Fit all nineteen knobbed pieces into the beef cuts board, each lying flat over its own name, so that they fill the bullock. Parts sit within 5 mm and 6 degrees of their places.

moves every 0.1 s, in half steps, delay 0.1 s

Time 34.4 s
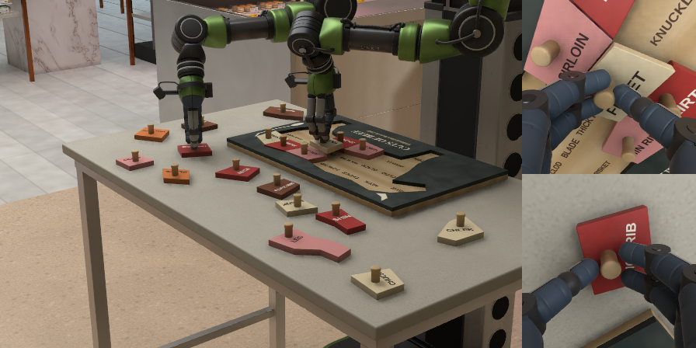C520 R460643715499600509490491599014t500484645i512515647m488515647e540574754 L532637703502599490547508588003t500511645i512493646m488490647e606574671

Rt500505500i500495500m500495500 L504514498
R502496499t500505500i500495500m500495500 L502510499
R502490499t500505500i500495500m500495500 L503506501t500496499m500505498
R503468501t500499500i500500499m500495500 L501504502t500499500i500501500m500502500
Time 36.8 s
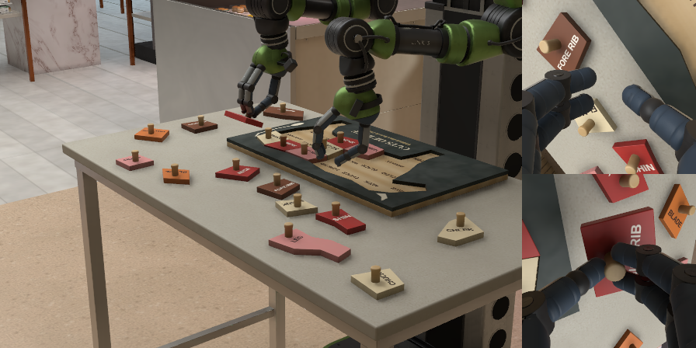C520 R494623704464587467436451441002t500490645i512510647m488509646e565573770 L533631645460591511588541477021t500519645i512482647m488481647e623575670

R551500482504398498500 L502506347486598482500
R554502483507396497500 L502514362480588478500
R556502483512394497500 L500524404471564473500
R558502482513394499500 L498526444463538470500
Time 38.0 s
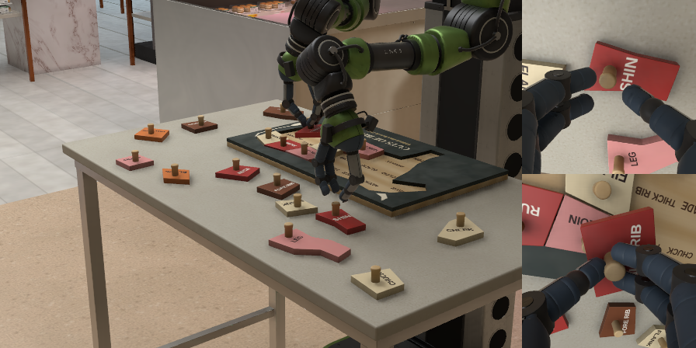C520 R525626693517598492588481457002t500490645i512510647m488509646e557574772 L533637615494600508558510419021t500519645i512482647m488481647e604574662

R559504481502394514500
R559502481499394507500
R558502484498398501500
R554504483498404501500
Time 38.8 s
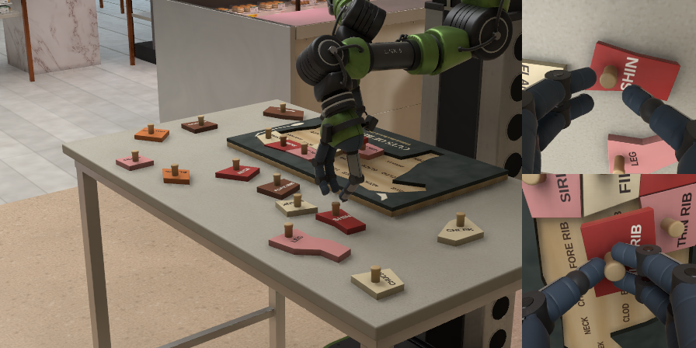C520 R542631687507600506579490561002t500490645i512510647m488509646e552572780 L533636615494600508558510419021t500519645i512482647m488481647e604574662

R503524501
hold
hold
hold
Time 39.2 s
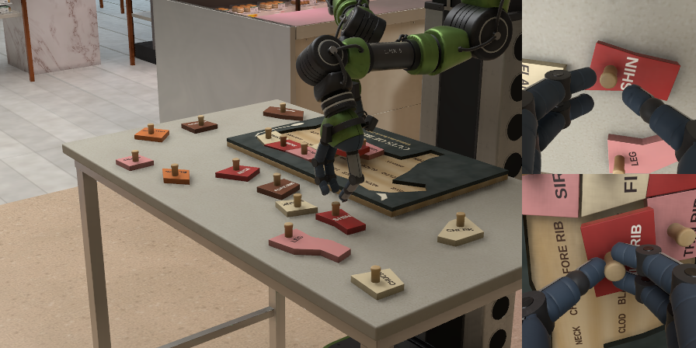C520 R543635687507600506577490563002t500490645i512510647m488509646e552572781 L533636615494600508558510419021t500519645i512482647m488481647e604574662

R501504502498498501500 L501512502499500498500
R499512503496494502500 L501526502
R499516503 L501536502
R500518504 L501534502t500497500i500505500m500504500
R502516504 L503526501t500496500i500506500m500505500
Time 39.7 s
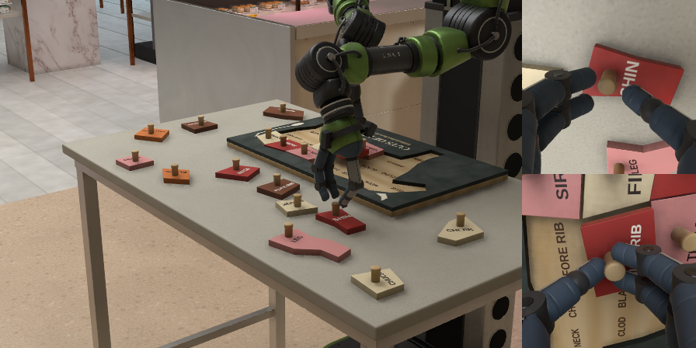C520 R542637687507600505576492565002t500490645i512510647m488509646e552572782 L533640615495600508558509419021t500519645i512482647m488481647e603574662

R502516506 L503514501t500496500m500505500
R502510506 L503506501t500496501i500506500m500505500
R502508506t500504498i500495498m500497499 Lt500496501i500506500m500505500
R502504504t500501500i500498500m500499500 L501498502t500495500i500506500m500505500
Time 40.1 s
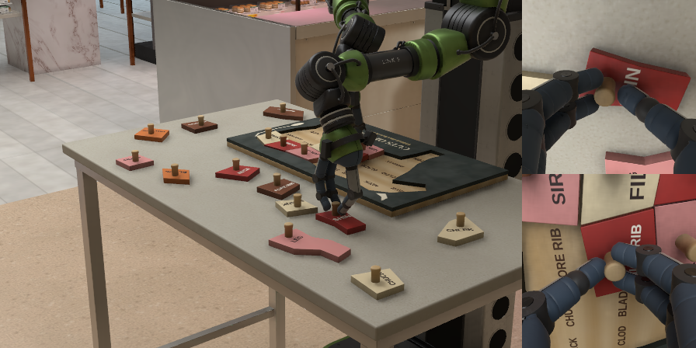C520 R542640688507600505575492565002t500490645i512510647m488509646e552572782 L533644615495600508558509419011t500515645i512488647m488486647e602574662

R501502502t500499500i500501500m500501500 L501490502t500494500i500506500m500506500
Rt500498500i500502500m500502500 L501468502t500498499i500502499m500501499
Rt500497500i500504500m500504500 L503442503501498502500t500495498i500503498m500503498
R501498502t500496500i500505500m500505500 L508414508517494514500t500492496i500505497m500505497
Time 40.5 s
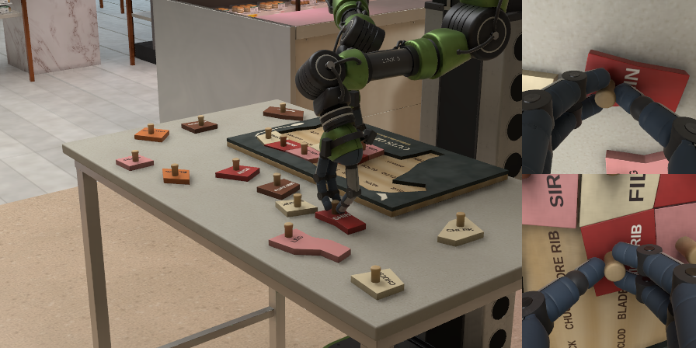C520 R542640688507600505575492565005t500489645i512512647m488510647e552572782 L533642615495600508558509419004t500512647i512492648m488489648e603574662

R501492502t500493500i500508500m500509500 L519400518533486527500
R503472501t500494500i500505500m500507500 L539410546538468532500m500506498
R502452499m500504500 L561432581532450530500
R498448490500498500500 L578460612520432522500
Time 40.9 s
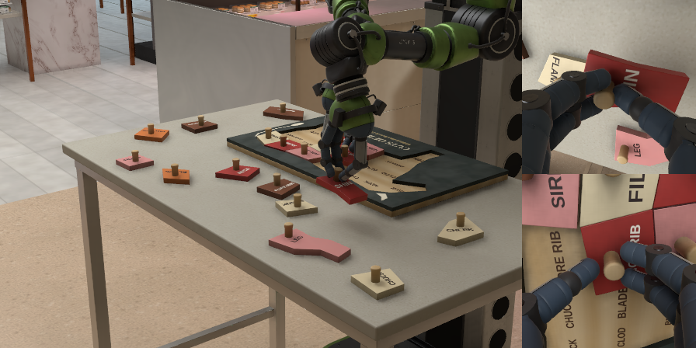C520 R542639688507600505575492565018t500483645i512518647m488517646e552572783 L535626618481596521562528427003t500511645i512493646m488489646e609574664

R490458476502494499500 L589480632513420516500
R476474443502488499500 L593492641507414510500
R461488410501482502500 L593496641505412507500
R452496388501478502500 L589500632503416503500
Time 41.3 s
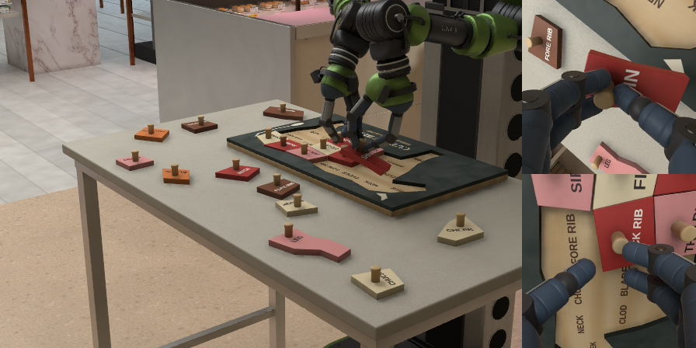C520 R540631684507600506573491568020t500481646i512519647m488519647e553573779 L549621640461591516583542464002t500511645i512493646m488490646e632573677

R449498380501476502500 L585502622502420499500
R449498380500476500500 L580504616502424495500
R448498383498478501500 L575506614503428492500
R448498383498478501500 L572508613504430489500
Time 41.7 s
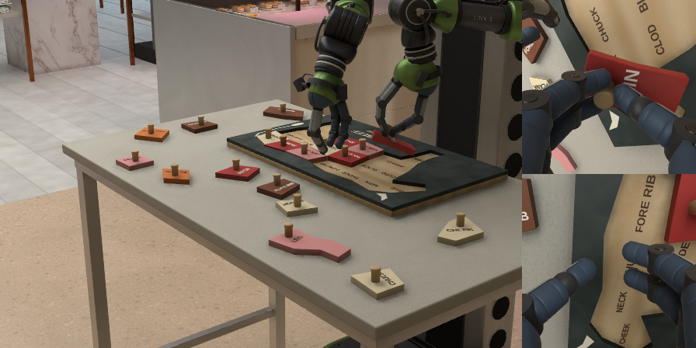C520 R532631663506600507563491577020t500481646i512519647m488519647e552575758 L564621662457590495590543509002t500511645i512493646m488490646e658565673

R445498376498476501500 L572510613507430486500
R442500370498474501500 L569518605511434480500
R445508378500474500500 L555540583516448476500
R452516399498478501500 L535560557520464472500
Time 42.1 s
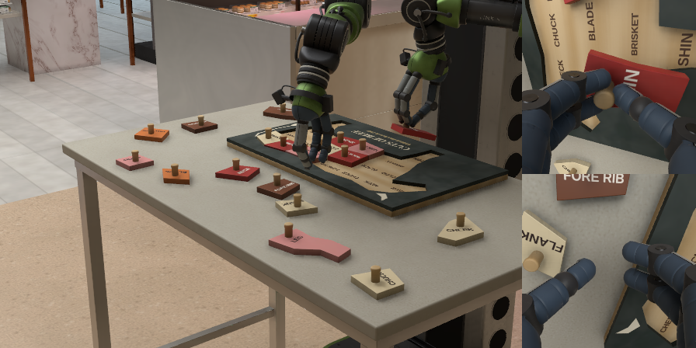C520 R522631641504600508551491586021t500481646i512519647m488519647e547572736 L577622680469593481581536547002t500511645i512493646m488490646e660562650

R469524433498486501500 L517566530523480468500
R484526468 L504556514524492470500
R496518491498498501500 L501534506517498480500
hold
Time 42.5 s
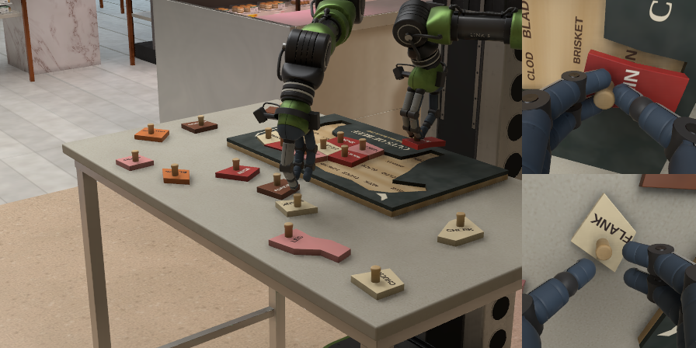C520 R515635626504600509542491590021t500481646i512519647m488519647e542566721 L582633687489599490576515563002t500511645i512493646m488490646e656565655

hold
hold
hold
hold
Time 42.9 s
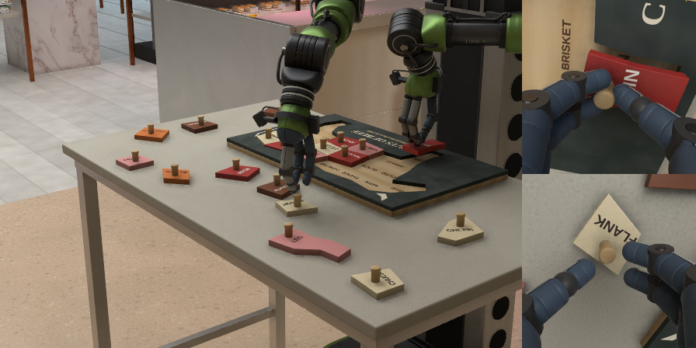C520 R515636626503600508542491590021t500481646i512519647m488519647e542566720 L582635687493600494577509564002t500511645i512493646m488490646e655566658

L499498503500500500500
R500498504 L500498504
hold
L500500504
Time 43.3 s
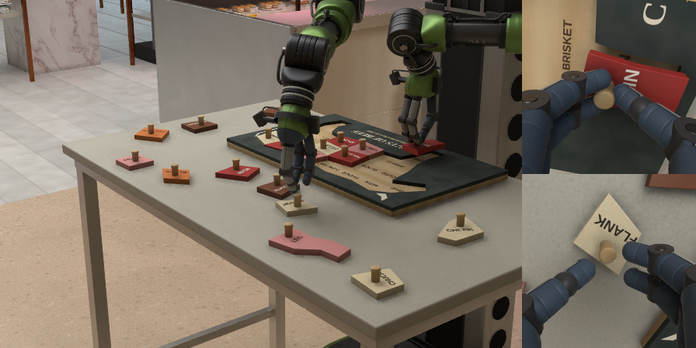C520 R515636626503600508542491590021t500481646i512519647m488519647e542566721 L582635687494600494577509564002t500511645i512493646m488490646e654566658

hold
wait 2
R501512502 L499506503498502496500
R501526502 L500514504495502493500
R501536502 L500520504
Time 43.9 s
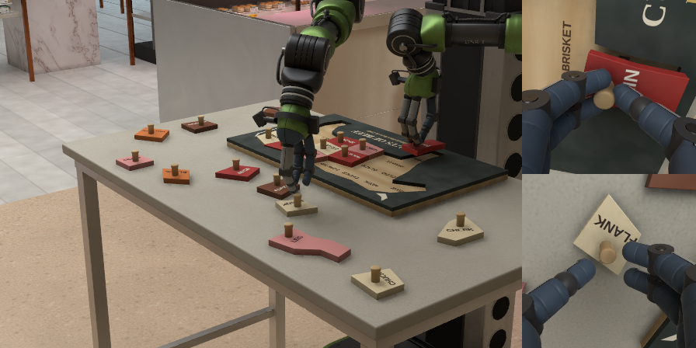C520 R515637626503600508542491590021t500481646i512519647m488519647e542566720 L582635688494600494577509563002t500511645i512493646m488490646e654566658

R501534502t500504500i500495500m500496500 L501520502
R501526502t500505500i500494500m500495500 L501518502
R502516504t500505500m500495500 L501516502
Rt500505500i500494500m500495500 L502512504
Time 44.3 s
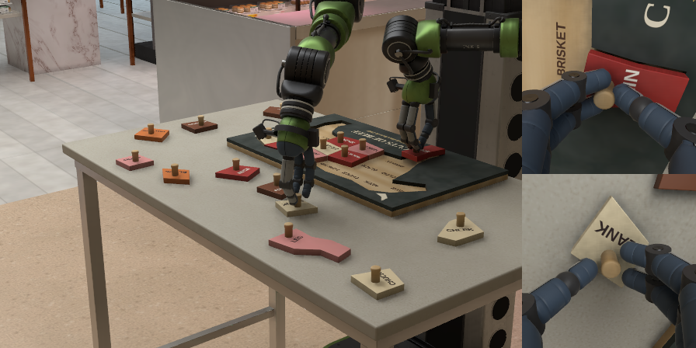C520 R515643626503600508542491590015t500483646i512516647m488516647e542566719 L582639688496600492577508563002t500511645i512493646m488490646e652567658

Rt500505500i500494500m500495500 L502508504
Rt500505500i500494500m500495500
Rt500501500i500494500m500495500
Rt500502499i500498499m500498499
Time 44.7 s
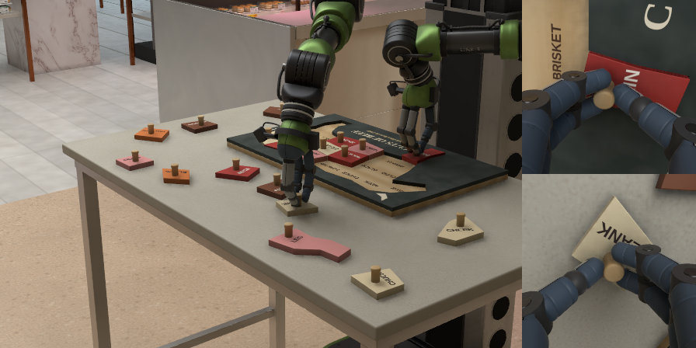C520 R515644626503600508542491590005t500488646i512510647m488512647e542566719 L582640688496600492577508563002t500511645i512493646m488490646e651567658

Rt500505498i500496498m500496498
Rt500508496i500496497m500496497
R501496502 Lt500496499i500503499m500505498
R501484502499500498500t500507497i500495498m500495498 Lt500499500i500501500m500502500
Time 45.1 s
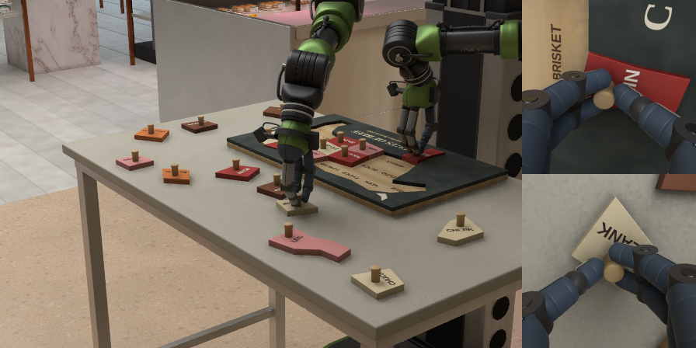C520 R515644626503600508542491590003t500489645i512508647m488511647e542566719 L582640688496600492578508563002t500511645i512493646m488490646e651567658

R501468502t500506498m500494498 L501500502498498501500t500501500i500499500m500499500
R500446504 Lt500502500i500498500m500498500
R501430508500502500500 L501500502498500501500t500503500i500496500m500496500
R504426524500508500500 L499496503t500504500i500495500m500496500
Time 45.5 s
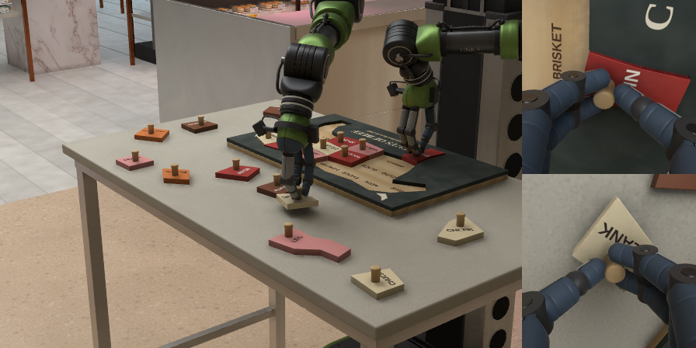C520 R515639626504600508542491590002t500490645i512508647m488511646e542566720 L582640688496600491577508563005t500512646i512492647m488488647e651567658

R509434546502518499500 L499490503t500507500i500489500m500492500
R515458585502532499500 L499470503i500492500m500495500
R519478616502546499500 L501452502500500504500
R524494642500556500500 L501450493493504514500
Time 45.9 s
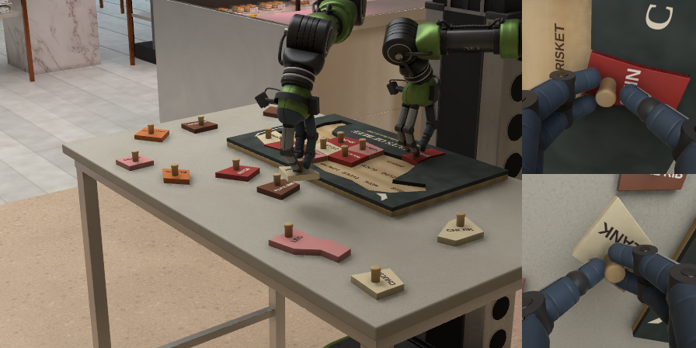C520 R516628633505600508550491586002t500490645i512508647m488511646e544569728 L582639688496600491577509563018t500518646i512483647m488482647e652567657

R526498652500560500500 L499462478487512521500
R526500657502562499500 L494478441487526525500
R524500653502560499500 L488490405489540524500
R524500642503558501500 L487496379493548518500
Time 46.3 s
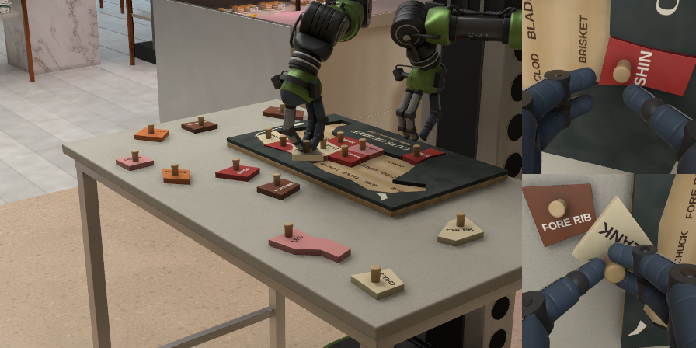C520 R521627659508600505577491563002t500490645i512508647m488511646e550575751 L581631683485598487580520557021t500520646i512481647m488481647e657564655

R522500632503552501500 L491500371493550514500
R520500624503550501500 L496500369495550509500
R520500622502548499500 L502500367496548502500
R519500620502548499500 L503500364498548496500
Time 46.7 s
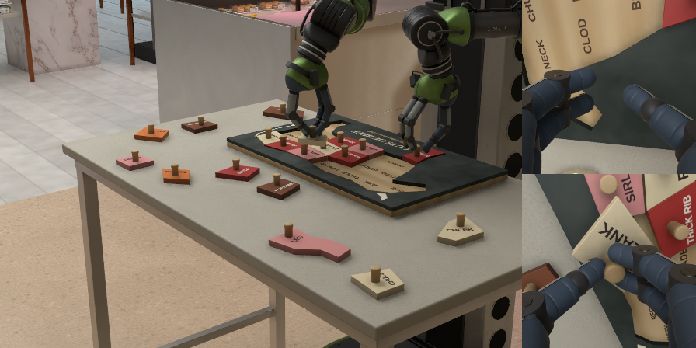C520 R525627683509600503594491534002t500490645i512508647m488511646e555574772 L578631661471595491590530530022t500520646i512481647m488481647e662562677

R520502628502550499500 L508500351499552492500
R522502638502556499500 L515500337498556490500
R526502641502556499500 L524500327497558484500
R524504633502554499500 L533500327495558478500
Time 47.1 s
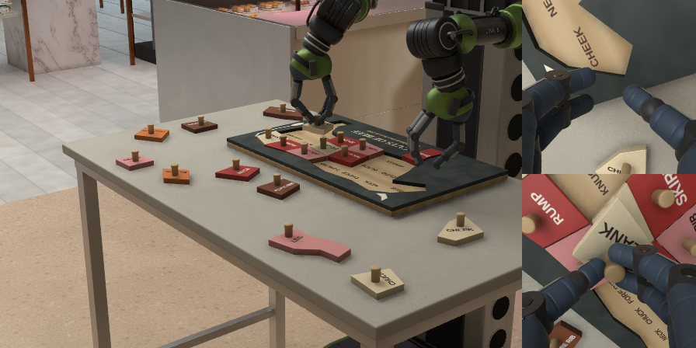C520 R529627706510600500599490503002t500490645i512508647m488511646e559569791 L579631636472596500596528501022t500520646i512481647m488481647e643568691

R519518605503542501500 L536506341493554473500
R513536571503528501500 L536514361490548472500
R507542536500514500500 L529524400491534478500
R504538515500506500500 L518528440494522487500
